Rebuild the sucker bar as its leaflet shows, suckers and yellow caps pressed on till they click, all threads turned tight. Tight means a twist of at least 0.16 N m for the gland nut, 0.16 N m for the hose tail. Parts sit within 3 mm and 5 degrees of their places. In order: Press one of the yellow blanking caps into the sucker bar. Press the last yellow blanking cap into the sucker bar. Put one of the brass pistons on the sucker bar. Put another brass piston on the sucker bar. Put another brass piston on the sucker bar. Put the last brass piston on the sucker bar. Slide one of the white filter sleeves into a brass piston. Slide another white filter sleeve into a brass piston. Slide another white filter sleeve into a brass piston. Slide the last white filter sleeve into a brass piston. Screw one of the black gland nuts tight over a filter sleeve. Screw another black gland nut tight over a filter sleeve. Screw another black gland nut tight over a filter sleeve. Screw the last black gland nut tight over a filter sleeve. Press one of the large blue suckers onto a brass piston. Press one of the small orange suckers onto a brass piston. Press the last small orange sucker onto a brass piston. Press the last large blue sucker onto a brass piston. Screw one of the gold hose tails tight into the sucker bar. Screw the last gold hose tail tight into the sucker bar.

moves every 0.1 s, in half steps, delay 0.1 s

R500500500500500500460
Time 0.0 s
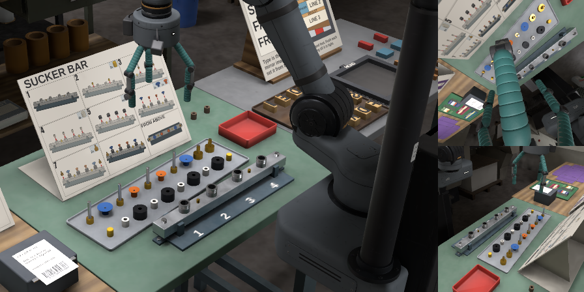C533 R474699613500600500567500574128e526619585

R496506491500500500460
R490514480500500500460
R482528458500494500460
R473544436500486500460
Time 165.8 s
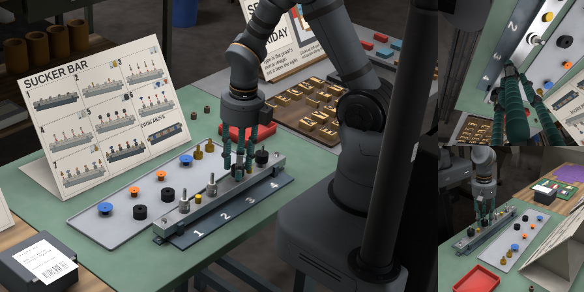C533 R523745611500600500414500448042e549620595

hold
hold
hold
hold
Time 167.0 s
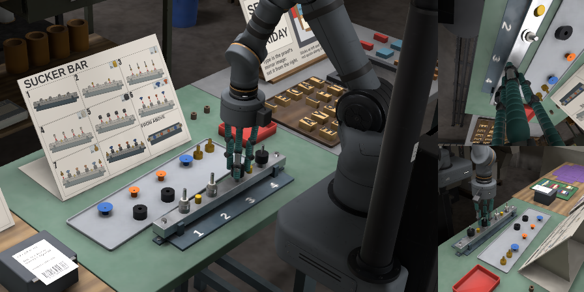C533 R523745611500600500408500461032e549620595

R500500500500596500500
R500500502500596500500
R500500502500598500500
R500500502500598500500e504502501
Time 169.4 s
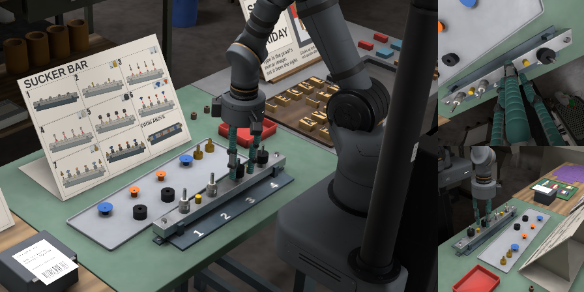C533 R523745611500600500548500588042e546619595

R498484500
R498466500
R500456500500492500500
R500456500500482500500
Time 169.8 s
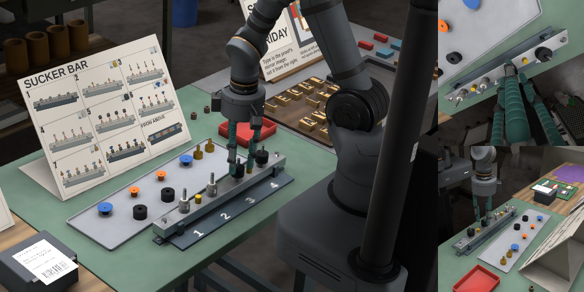C533 R523741611500600500548500588042e549617594

R492462500500472500500
R482470497500466498504
R473482493498464498500
R465488491500464500500
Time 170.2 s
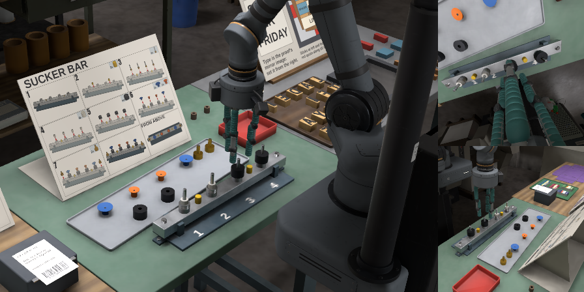C533 R520732611500600500527500596043e553614590

R463494493500464500500
R461496491500464500500
R461498491500464500500
R461500491500464500500
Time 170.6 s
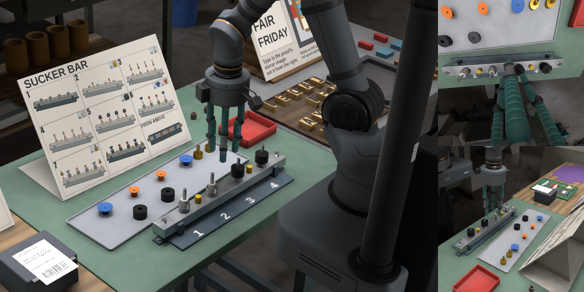C533 R512731609500600500501500600046e549615589

R461500491500464500500
R461500493500464500500
R461502493500464502500
R463504491500466502500
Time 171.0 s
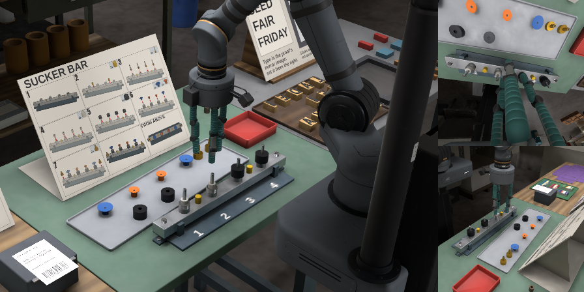C533 R504731608501600500473500596046e543616588

R463504491500466500500
R461506491500464500500
R461510493500464500500
R463514493500464502500
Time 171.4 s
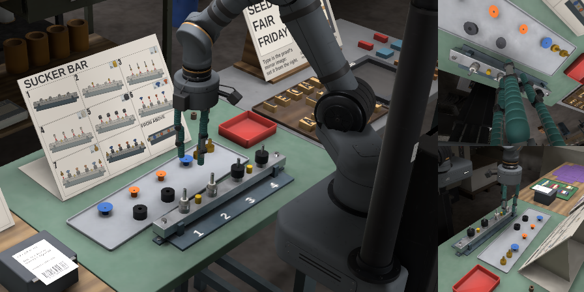C533 R495732606501600500449500586046e537619588

R467516494500466502500
R469520492500464500500
R469522492500464500500
R471526492500464502500
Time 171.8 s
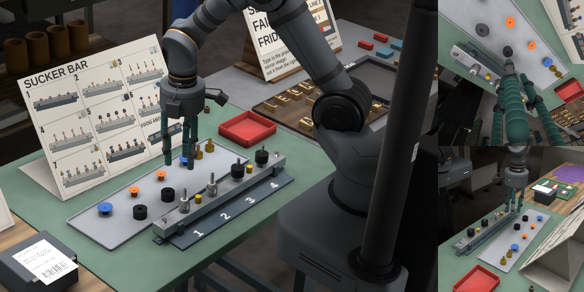C533 R488736604501600500427501569046e529622588

R476530496500464502500
R480534496500466500500
R484544497500478500500
R486554497500488502500
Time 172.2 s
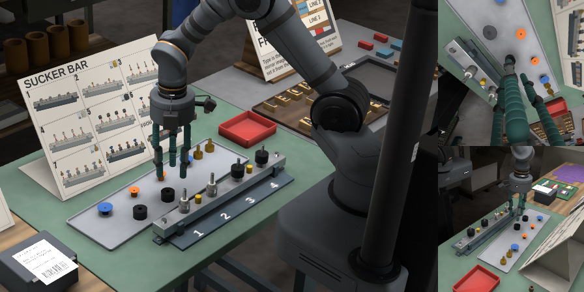C533 R483743603501600500412501548046e523627589

R492550499
R498540500
R500522500502500500500
hold
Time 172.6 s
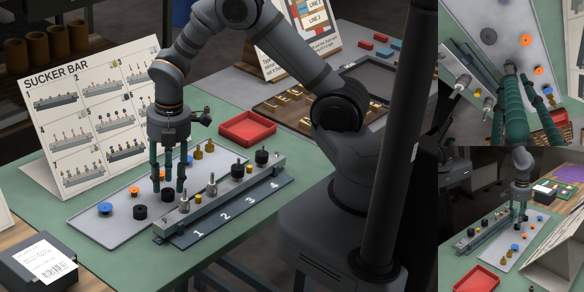C533 R482753603500600500411501545046e517633590

R500500498
hold
hold
hold
R500512502
